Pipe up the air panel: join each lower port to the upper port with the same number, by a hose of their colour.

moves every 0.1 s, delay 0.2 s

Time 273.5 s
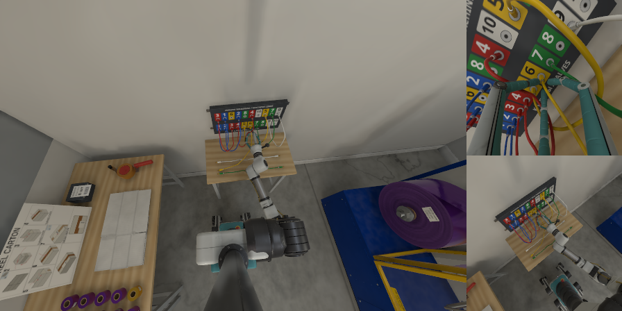C564 R534745415486515598503599485019t500482700i513507699m487507699e562751257

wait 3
R500482493t500501500i501501501
R501463488e517497501
R502441483i501501501m498502500
R501431478m498501500
R502439463e533493495
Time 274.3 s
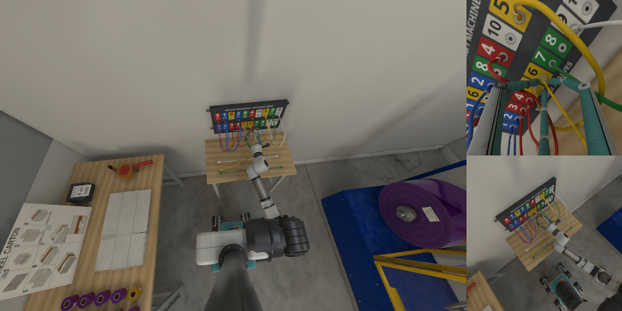C564 R534741413486515598503599485020t500483700i515508700m486508700e564751257

R505456445500498499500e533494473
R508478429499496498500i499500499m500498500e538492448
R510493422499493497500e551484435
R508504421497488496500m501498500e573466433
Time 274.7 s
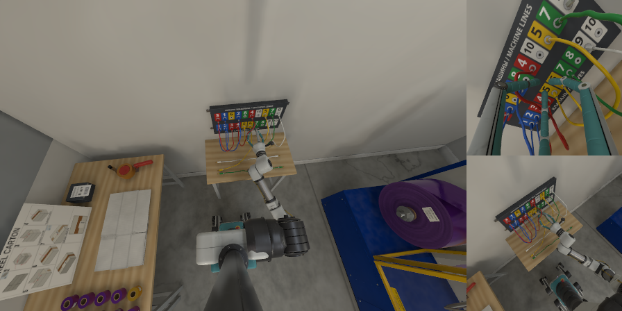C564 R535722402486515598503599485022t500483700i515509700m484510700e574749255

R504511425496483494500e586450438
R497516438496477493500e598432459
R489520453497472492500e594424483
R484521471498470493500e582426505
